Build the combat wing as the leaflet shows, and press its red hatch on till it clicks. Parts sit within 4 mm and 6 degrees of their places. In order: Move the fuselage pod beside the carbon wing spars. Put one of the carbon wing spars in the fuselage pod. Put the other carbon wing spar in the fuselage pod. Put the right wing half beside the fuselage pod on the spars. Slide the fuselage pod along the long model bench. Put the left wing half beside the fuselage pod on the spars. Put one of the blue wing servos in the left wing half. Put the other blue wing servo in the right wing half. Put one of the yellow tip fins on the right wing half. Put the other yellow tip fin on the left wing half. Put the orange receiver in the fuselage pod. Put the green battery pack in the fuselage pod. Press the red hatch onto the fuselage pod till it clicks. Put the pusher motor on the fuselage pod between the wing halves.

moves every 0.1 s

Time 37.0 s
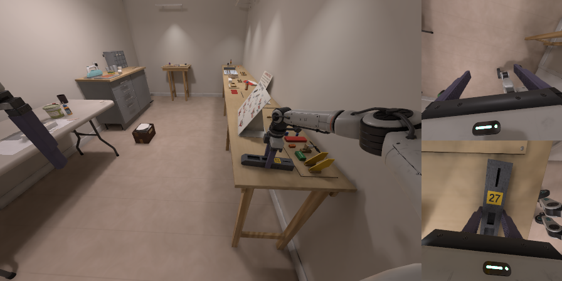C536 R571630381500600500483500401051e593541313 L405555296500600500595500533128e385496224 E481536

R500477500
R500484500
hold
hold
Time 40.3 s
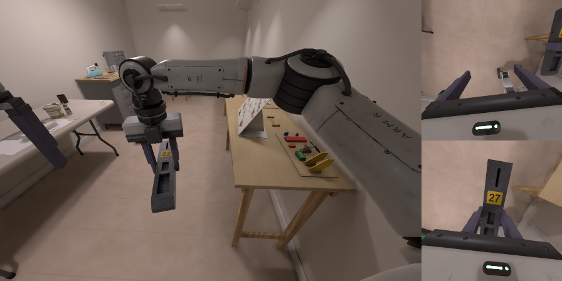C536 R465582325500600500598500520051e540517314 L405555296500600500595500533128e385496224 E481536

hold
R500500500
R500500500500500500500
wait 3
B501500501
B503500502
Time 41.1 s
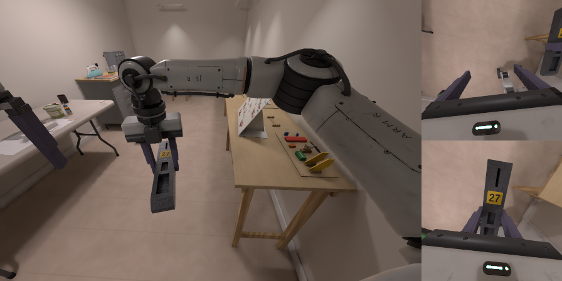C536 R465582325500600500598500520051e539517314 L405555296500600500595500533128e385496224 E481536

B504500503
B504500503
B505500504
B506500505
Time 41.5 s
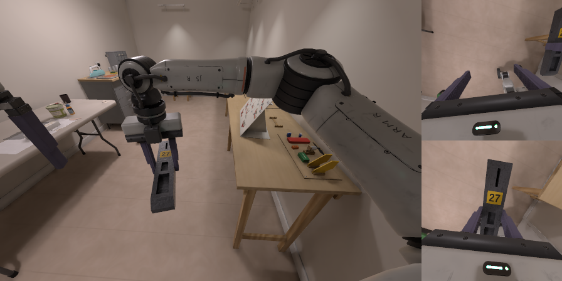C536 R465582325500600500598500520051e540517314 L405555296500600500595500533128e385496224 E481536

B507500505
B508500505
B508500506
B508500507
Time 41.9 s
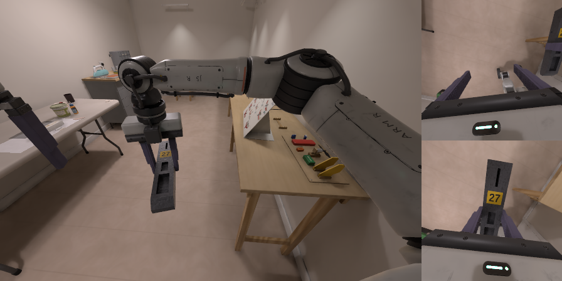C536 R465582325500600500598500520051e539517314 L405555296500600500595500533128e385496224 E481536

B509500507
B510500507
B510500508
B510500508
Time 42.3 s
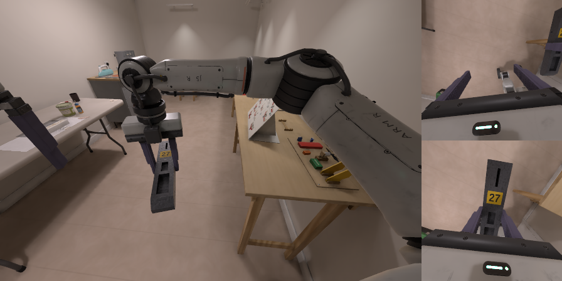C536 R465582325500600500598500520051e540517314 L405555296500600500595500533128e386496224 E481536

B511500508
B511500508
B511500508
B510500508
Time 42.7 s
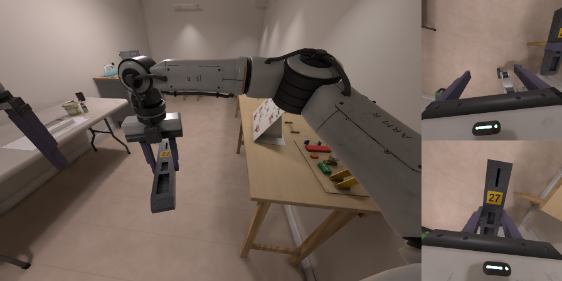C536 R465582325500600500598500520052e540517314 L405555296500600500595500533128e386496224 E481536

B510500508
B510500508
B510501508
B509501507
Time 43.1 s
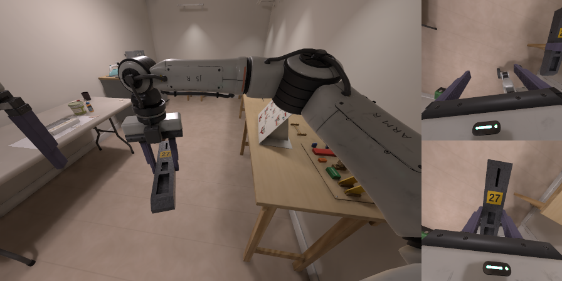C536 R465582325500600500598500520051e540517314 L405555296500600500595500533128e386496224 E481536

B509500506
B508499506
R501500500 B507500506
B506500505
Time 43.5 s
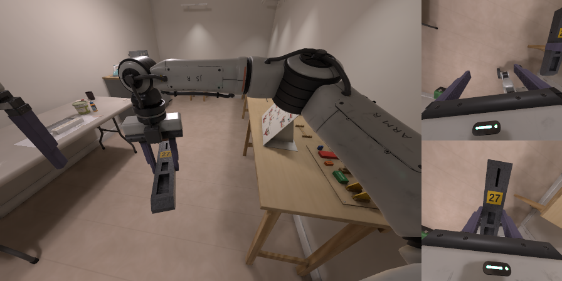C536 R465582325500600500598500520052e539517314 L405555296500600500595500533128e385496224 E481536

B506500504
B505500504
B504500503
B503500502
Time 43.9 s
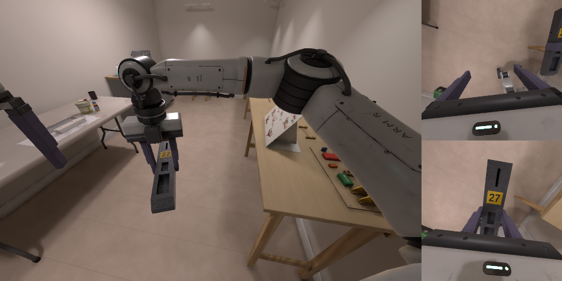C536 R465582325500600500598500520052e540517314 L405555296500600500595500533128e385496224 E481536

B503500502
hold
hold
hold
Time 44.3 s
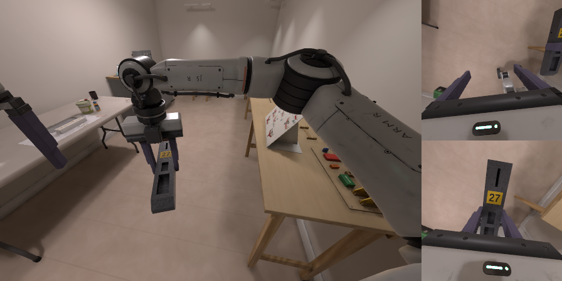C536 R465582325500600500598500520051e540517314 L405555296500600500595500533128e385496224 E481536

B502500502
B504500503
B505500503
B505500504
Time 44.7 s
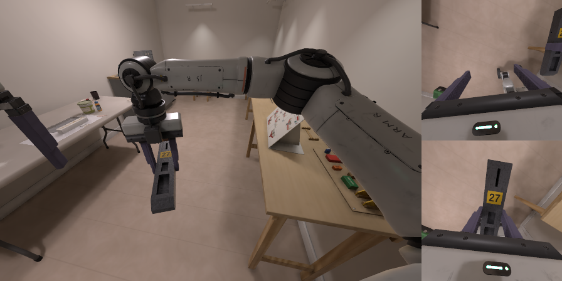C536 R465582325500600500598500520052e540517314 L405555296500600500595500533128e385496224 E481536

B506500505
B507500506
B508500506
B509500506
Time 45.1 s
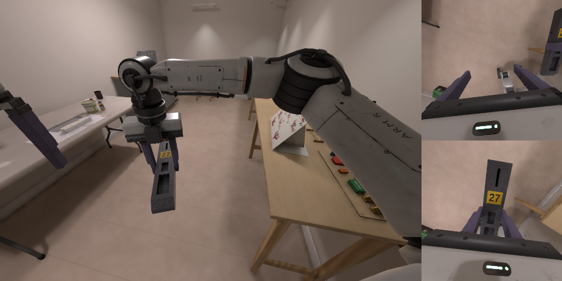C536 R465582325500600500598500520051e540517314 L405555296500600500595500533128e386496224 E481536

B510500507
B510500508
B510500508
B510500508
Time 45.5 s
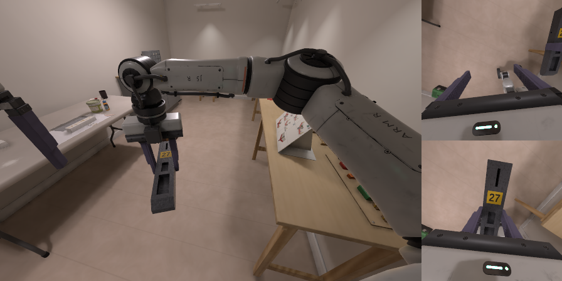C536 R465582325500600500598500520051e540517314 L405555296500600500595500533128e386496224 E481536

B510500508
B510500508
B510501508
B510501507
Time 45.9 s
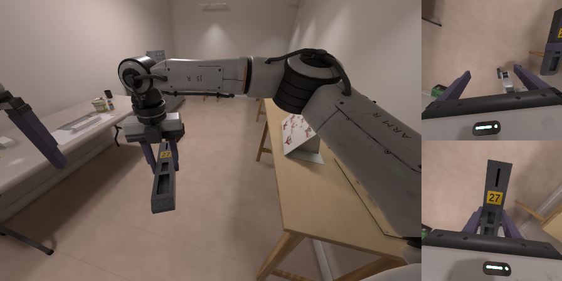C536 R465582325500600500598500520051e539517314 L405555296500600500595500533128e385496224 E481536

B510500507
B509500507
B508500506
B507500505
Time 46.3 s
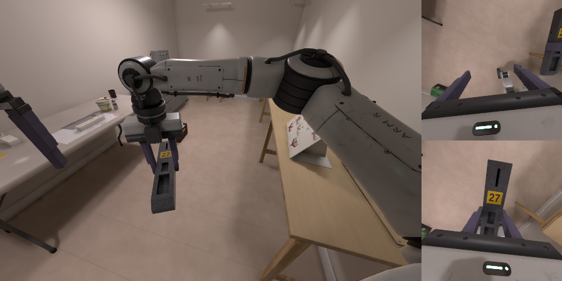C536 R465582325500600500598500520051e539517314 L405555296500600500595500533128e385496224 E481536

B507500505
B506500505
B504500504
B503500502
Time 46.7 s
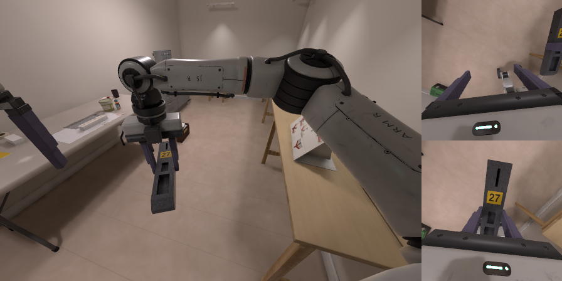C536 R465582325500600500598500520051e540517314 L405555296500600500595500533128e385496224 E481536

B502500501
hold
B501500501
hold
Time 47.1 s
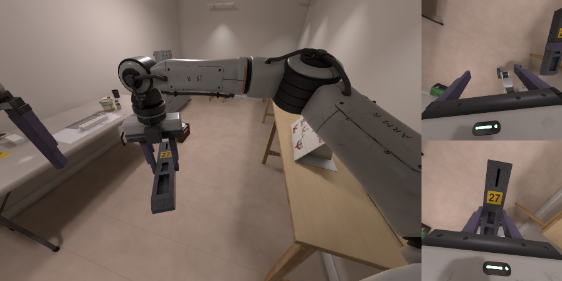C536 R465582325500600500598500520051e540517314 L405555296500600500595500533128e385496224 E481536

B502500502
B503500502
B504500503
B505500504
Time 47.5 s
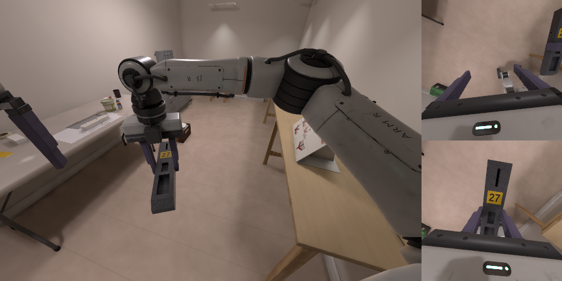C536 R465582325500600500598500520051e540517314 L405555296500600500595500533128e385496224 E481536

B506500505
B507500505
B508500505
B508500506
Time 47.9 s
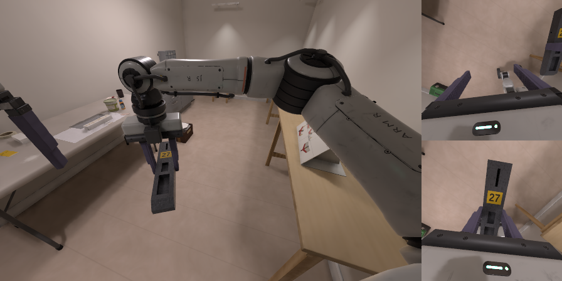C536 R465582325500600500598500520051e540517314 L405555296500600500595500533128e386496224 E481536

B509500507
B509500507
B510500507
B510500508
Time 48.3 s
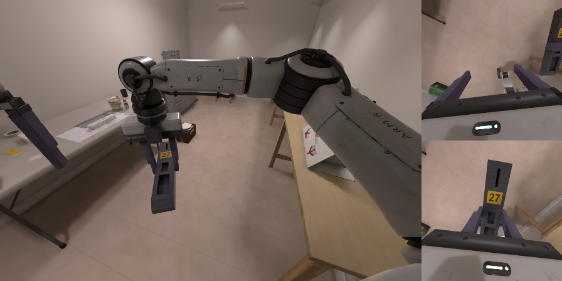C536 R465582325500600500598500520051e539517314 L405555296500600500595500533128e385496224 E481536

B510500508
B510500508
B511500508
B511500508
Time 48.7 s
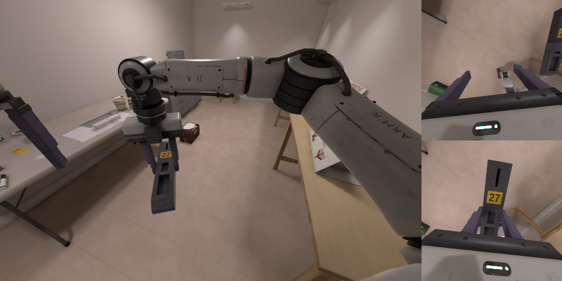C536 R465582325500600500598500520051e539517314 L405555296500600500595500533128e385496224 E481536

B510500508
R500500500 B510500508
B510500508
B510500507
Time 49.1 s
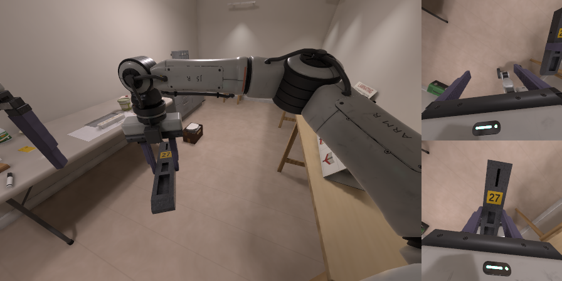C536 R465582325500600500598500520052e540517314 L405555296500600500595500533128e386496224 E481536

B509500507
B508500506
B508500506
B508500506
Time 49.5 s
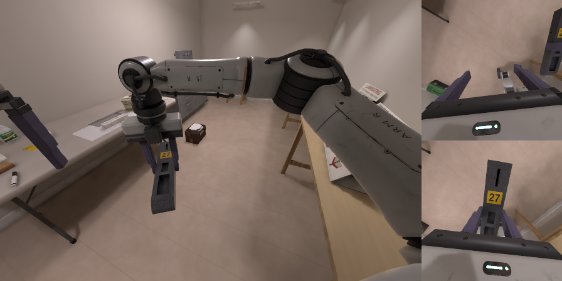C536 R465582325500600500598500520051e540517314 L405555296500600500595500533128e385496224 E481536

B507500505
B505500504
B504500504
B504500503
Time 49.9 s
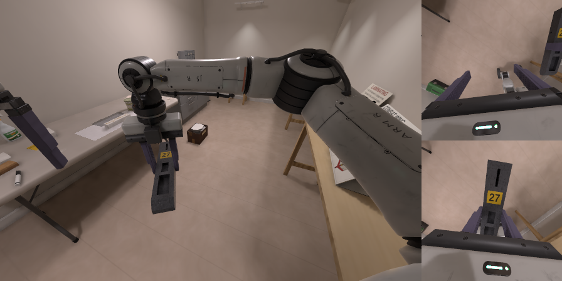C536 R465582325500600500598500520051e540517314 L405555296500600500595500533128e385496224 E481536

B503500502
B502500501
hold
B501500501
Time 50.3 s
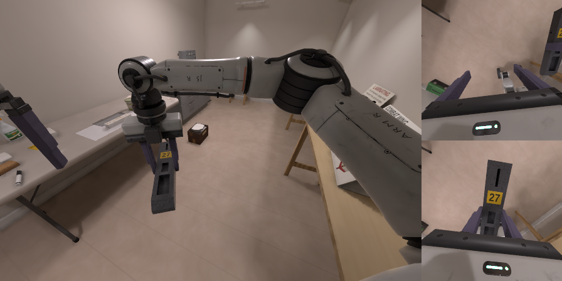C536 R465582325500600500598500520051e539517314 L405555296500600500595500533128e385496224 E481536

B504500503
B507500505
B508500506
B507500506
